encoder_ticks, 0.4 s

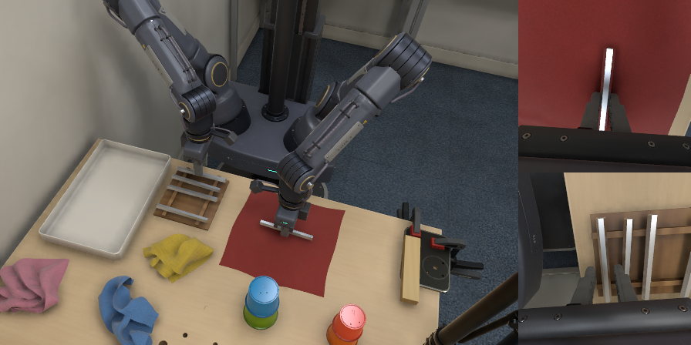R joints 16 22 49 125 -40 59 -33, 320 -110 54, 0 0 -100, 100 5 0, 26. L joints 0 27 14 113 -34 51 -53, 408 158 21, 0 0 -100, -100 1 0, 13. Torso joints 325. Base. Camera 1049 234 988, -63 -16 -76, -31 95 6
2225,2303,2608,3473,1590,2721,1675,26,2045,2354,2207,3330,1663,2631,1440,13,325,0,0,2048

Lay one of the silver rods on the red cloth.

2225,2304,2608,3473,1590,2721,1676,26,2046,2364,2201,3336,1654,2615,1446,0,325,0,0,2048
